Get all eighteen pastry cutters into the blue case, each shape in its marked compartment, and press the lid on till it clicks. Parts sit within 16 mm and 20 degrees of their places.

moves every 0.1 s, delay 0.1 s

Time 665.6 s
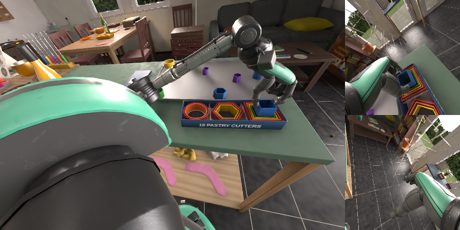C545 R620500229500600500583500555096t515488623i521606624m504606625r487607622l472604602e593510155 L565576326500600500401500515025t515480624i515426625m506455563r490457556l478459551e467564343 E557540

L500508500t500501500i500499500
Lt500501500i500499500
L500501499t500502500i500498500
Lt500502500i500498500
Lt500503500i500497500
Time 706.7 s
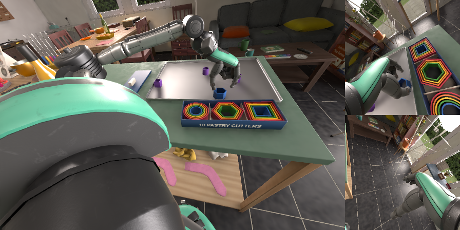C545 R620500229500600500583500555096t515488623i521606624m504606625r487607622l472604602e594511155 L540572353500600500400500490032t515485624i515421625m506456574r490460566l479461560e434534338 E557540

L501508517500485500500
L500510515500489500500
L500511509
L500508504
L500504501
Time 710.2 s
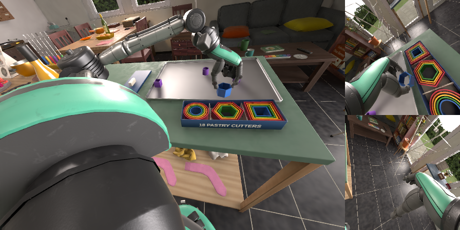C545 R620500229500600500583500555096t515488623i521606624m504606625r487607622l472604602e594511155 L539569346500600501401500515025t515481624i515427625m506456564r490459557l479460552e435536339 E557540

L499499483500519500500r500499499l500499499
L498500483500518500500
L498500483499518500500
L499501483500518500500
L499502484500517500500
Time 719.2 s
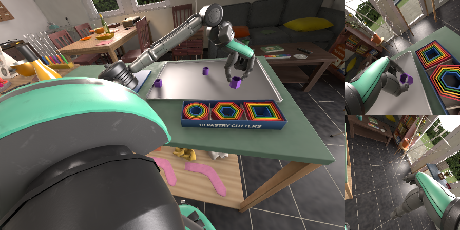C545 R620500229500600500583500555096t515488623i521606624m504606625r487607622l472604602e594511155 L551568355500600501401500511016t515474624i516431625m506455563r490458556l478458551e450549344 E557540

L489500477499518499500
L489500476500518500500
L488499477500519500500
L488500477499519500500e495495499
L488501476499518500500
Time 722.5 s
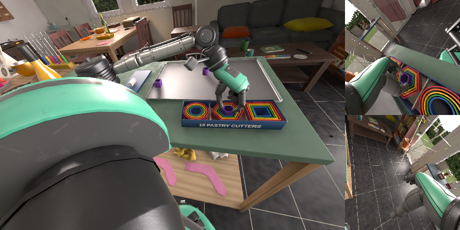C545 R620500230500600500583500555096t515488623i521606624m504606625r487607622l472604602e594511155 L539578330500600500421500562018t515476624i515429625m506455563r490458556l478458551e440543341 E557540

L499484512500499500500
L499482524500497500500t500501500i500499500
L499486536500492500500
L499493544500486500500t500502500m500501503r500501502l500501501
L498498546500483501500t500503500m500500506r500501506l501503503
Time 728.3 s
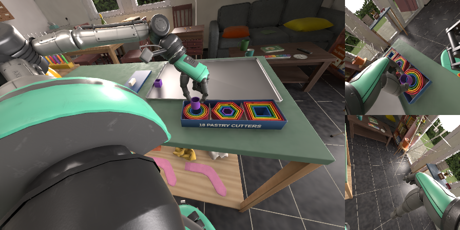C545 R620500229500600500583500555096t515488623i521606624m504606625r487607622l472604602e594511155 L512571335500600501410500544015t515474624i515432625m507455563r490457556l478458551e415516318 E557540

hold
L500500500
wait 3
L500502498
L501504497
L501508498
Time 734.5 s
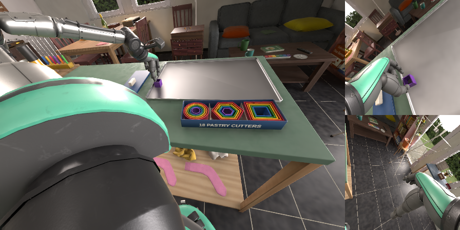C545 R620500229500600500583500555096t515488623i521606624m504606625r487607622l472604602e594511155 L471578397500600500476500403022t515479624i515427625m507457574r490460566l478461559e418500310 E557540

L501512498t500495500i500504500
L501508499i500504500
L500504499t500495500i500504500
Lt499500500i500501500
Lt500496499i501504499m500500499r500500499
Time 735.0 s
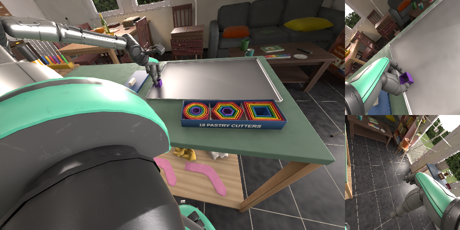C545 R620500229500600500583500555096t515488623i521606624m504606625r487607622l472604602e594511155 L471582396501600500475500403016t515475625i515430625m507457574r490460566l478461559e418501311 E557540

Lt500492498i501508498m500500497r500500497l501500497
hold
L500495500t501492498i501508498m500500497r500500497
L501488500m500500497r500500497l501499497
L502476499m500500497
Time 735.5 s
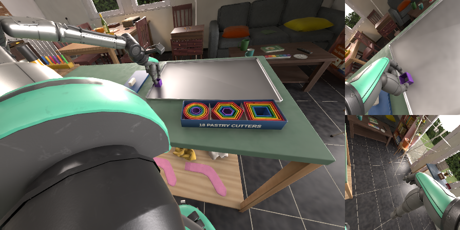C545 R620500229500600500583500555096t515488623i521606624m504606625r487607622l472604602e594511155 L471579396500600500475500403015t515474624i516431625m507457570r490460562l479461556e417501310 E557540

L506469495500501500500m500500497r500500497
L520472485500504500500i500507499m500500497r500499497l500500498
L534482475500508500500
L539491471500512500500m500500497r500499497l500500498
L538497471500516500500
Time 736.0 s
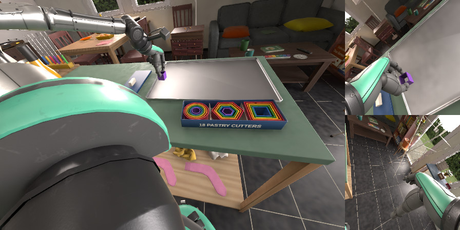C545 R620500229500600500583500555096t515488623i521606624m504606625r487607622l472604602e594511155 L484568387500600500465500406015t515474624i515431625m507457566r490459558l479460553e417498307 E557540

L536499472500518500500
L535499474500519499500i501508498m500499498r500499499l500499499
L535499474499519499500
L535500474499518499500
L534500474500518500500m500499500r499499499l500499500e504507513
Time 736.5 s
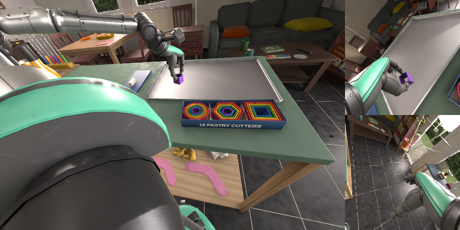C545 R620500229500600500583500555096t515488623i521606624m504606625r487607622l472604602e594511155 L503568373500600500436500423015t516474624i515431625m507456563r490458557l478459551e417503311 E557540

L534500474500519500500e506508515
L534500474500519499500
L535500474500518499500
L535499474499518499500
L534499474499518500500
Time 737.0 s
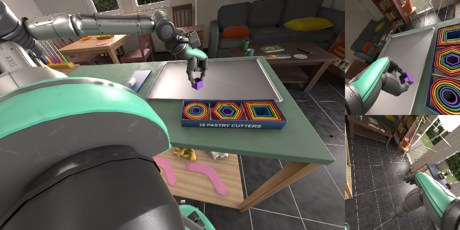C545 R620500229500600500583500555096t515488623i521606624m504606625r487607622l472604602e594511155 L521568359500600500414500450016t516474624i515431625m507455563r489458556l478459551e421509321 E557540

L534499474500518500500
L534500474500518499500
L535500474499518499500
L534500474500518500500
L530501477500517500500
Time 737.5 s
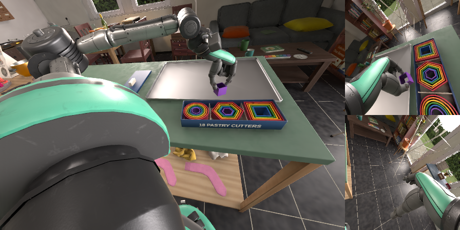C545 R620500229500600500583500555096t515488623i521606624m504606625r487607622l472604602e594511155 L540568345499600500402499481016t516474624i515431625m507455563r489458556l478459551e432529337 E557540

L528501480499515499500e543573520
L530500477499515499500
L535499472500517500500
L537501470501516500500
L535503472501511500500
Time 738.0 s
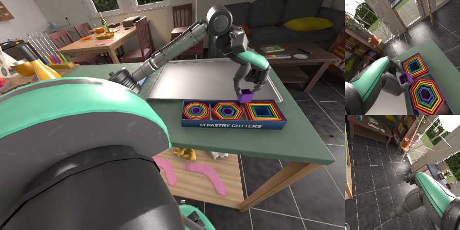C545 R620500229500600500583500555096t515488623i521606624m504606625r487607622l472604602e594511155 L557569333500600500400500510016t516474624i515431625m507455563r489458556l478459551e459558344 E557540

L527504478500506500500
L516504487
L507504493
L502502497500500499500
L501501499
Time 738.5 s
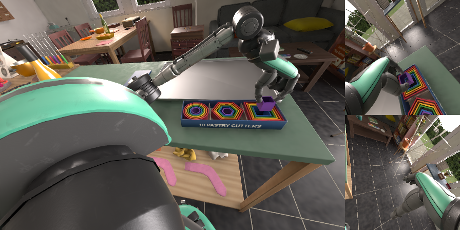C545 R620500229500600500583500555096t515488623i521606624m504606625r487607622l472604602e594511155 L565571326500600500401500515016t516474624i515431625m507455563r489458556l478459551e469562343 E557540

hold
hold
hold
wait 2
L499502500500502500500
L498504500500503500500
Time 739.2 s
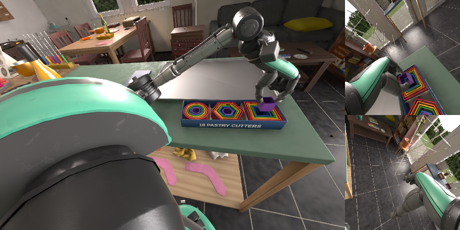C545 R620500229500600500583500555096t515488623i521606624m504606625r487607622l472604602e594511155 L565571326500600500401500516016t516474624i515431625m507455563r489458556l478459551e469563343 E557540

L498507500t499493499r500499500
L499510500500501500500
L499512500
L499512500t500494499i501506499
L500509499t500498500i500502500
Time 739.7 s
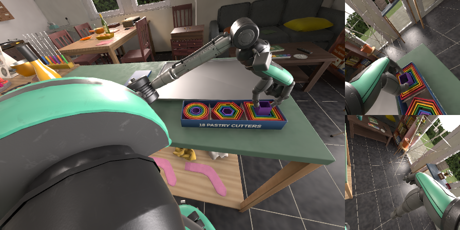C545 R620500229500600500583500555096t515488623i521606624m504606625r487607622l472604602e594511155 L564576326500600500402500518016t514474624i515432625m507455563r490457556l478459551e466564343 E557540

L500507500t501500500i500499500
L500504500t501501500i500499500
Lt501502500i500498500
hold
hold
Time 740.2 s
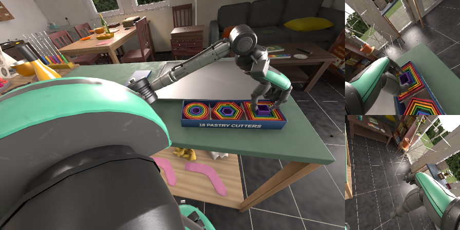C545 R620500229500600500583500555096t515488623i521606624m504606625r487607622l472604602e594511155 L564579326500600500402500518019t515476625i515429625m507455563r490457556l478459551e466564342 E557540

Lt500502500m500501504r500501502l500501502
Li500499500m500500506r500503504l500501503
L500499500m500500506r500501503l501503504
L500496500m499500506r500501506l501501505
L500491500m499501505
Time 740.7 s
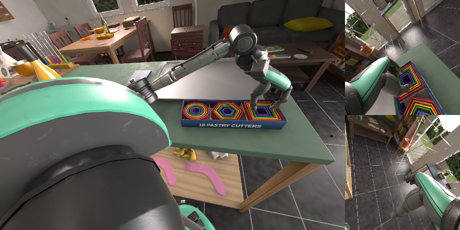C545 R620500229500600500583500555096t515488623i521606624m504606625r487607622l472604602e594511155 L564578326500600500402500518021t515478625i515428625m507456570r490459561l478461555e466564342 E557540

L500483500r500501505l500500503
L500478500m500500502r500500502
L500481499m500500502r500500502l500500502
L500487499r500500501
L499493500m500500501l501500501
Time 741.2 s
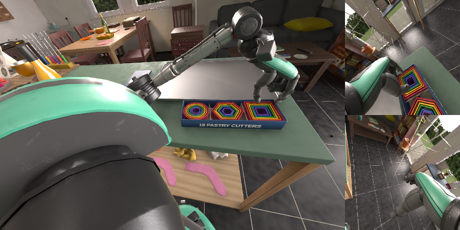C545 R620500229500600500583500555096t515488623i521606624m504606625r487607622l472604602e594511155 L565569326500600500402500518021t515478625i515427625m506457574r490460566l478461559e469562343 E557540

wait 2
L500500500
hold
Lt500504500i501495501m500500504
Lt500514502i502486502m499496521
Lt500525501i505476501m498475543
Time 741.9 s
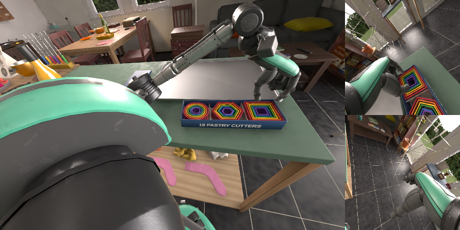C545 R620500229500600500583500555096t515488623i521606624m504606625r487607622l472604602e594511155 L564569326500600500402500518028t515482625i516422626m506457580r490460566l479461560e470562343 E557540

Lt500529498i505474498m498450546
Lt500521496i505482497m501442529
Lt500511497i505490497m502463509
Li503496499m502480500
hold
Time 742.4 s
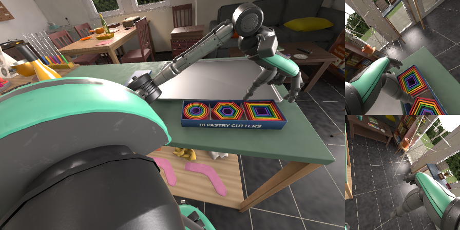C545 R620500229500600500583500555096t515488623i521606624m504606625r487607622l472604602e594511155 L564569326500600500402500518096t515512623i523395624m506399625r490460566l479461560e470562343 E557540

hold
hold
L496500504t500489501i500510501m500506500
L491500510500499500500t500484501i500515501m500512500
L482500519500496500500t500484501i500514501m500512500
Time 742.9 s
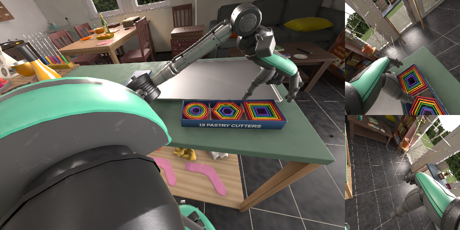C545 R620500229500600500583500555096t515488623i521606624m504606625r487607622l472604602e593511155 L563569328500600500402500517086t515503624i523404625m506400625r490460566l479461560e467561344 E557540

L474500526500492500500t500487500i500512500m500512500
L470501529500487500500t500486500i500512500m500512500
L470501529500483500500t500486500i500511500m500512500
L473500526500481500500t500488500i500512500m500512500
L476500522500480500500t500491500i500510500m500512500
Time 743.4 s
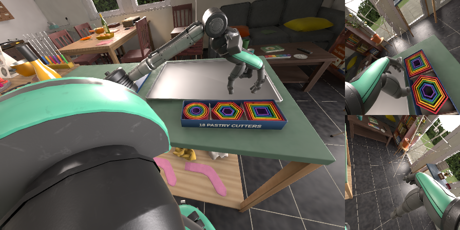C545 R620500229500600500583500555096t515488623i521606624m504606625r487607622l472604602e594511155 L548569342500600500400500493047t515482624i523422626m506418625r490460566l479461560e446551342 E557540

L478500520500480500500t500498500i500505500m500510500
L478500519500481501500t500499500i500504500m500505500e467435485
L478499518500481501500m500501500e475437481
L478498519500481500500t500495499i500504499m500502499r500500498l500500499e481451480
L478500518500481500500t500501500i500501500m500501500r500500501l501500500e485465481
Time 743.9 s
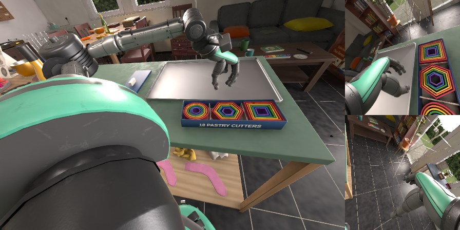C545 R620500229500600500583500555096t515488623i521606624m504606625r487607622l472604602e594511155 L537569352500600500409500459035t515478624i523429625m506427625r490460566l479461559e430522334 E557540

L478500519500480500500t500497500i500502500m500503500r500500499l500500499
L478501517500481500500t500501500i500499500m500501500r500500501l500500501
L478500517500481500500
L478500517500481501500m500499500
L477500517500481501500
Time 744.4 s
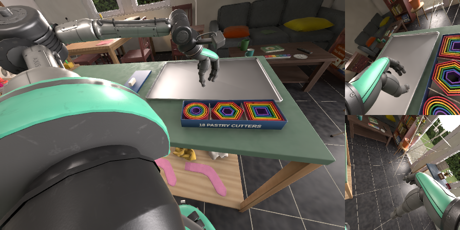C545 R620500229500600500583500555096t515488623i521606624m504606625r487607622l472604602e594511155 L525570361500600500429500429033t515478624i523430625m506429625r490460566l479461560e425511326 E557540

L477500516500481501500
L477500516501481501500
L477500516501481501500
L477500516500481500500
L477500516500481500500
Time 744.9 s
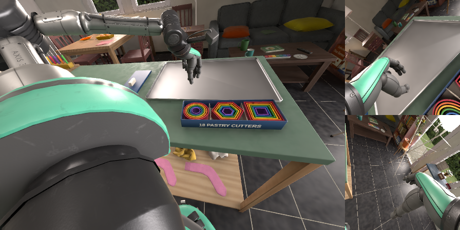C545 R620500229500600500583500555096t515488623i521606624m504606625r487607622l472604602e594511155 L513570370500600500458500409034t515478624i523429625m506429625r490460566l479461560e423505320 E557540

L476500515500481501500
L476501515500481501500
L476501515500481501500
L476500514500481500500
L476500514500481500500
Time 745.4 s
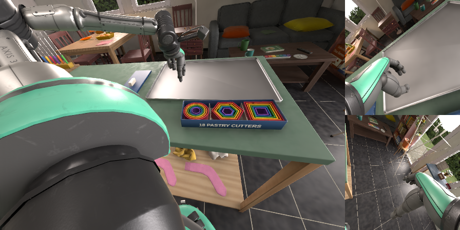C545 R620500229500600500583500555096t515488623i521606624m504606625r487607622l472604602e594511155 L500570378500600500493500400034t515478624i523429625m506429625r490460566l479461560e423501317 E557540

L476500514500481501500
L476501514500480501500
L476501513500481501500
L475500513500481500500
L475500513500481500500
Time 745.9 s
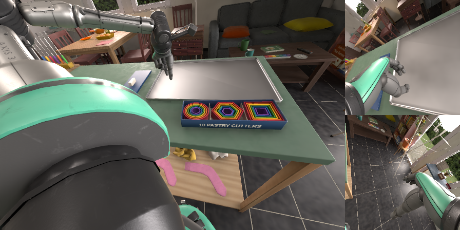C545 R620500229500600500583500555096t515488623i521606624m504606625r487607622l472604602e594511155 L487570385500600500528500404034t515478624i523429625m506429625r490460566l479461560e424500317 E557540

L475500513500481501500
L475500512500481501500
L475501512500481500500
L475500512500481500500
L474500512500481501500
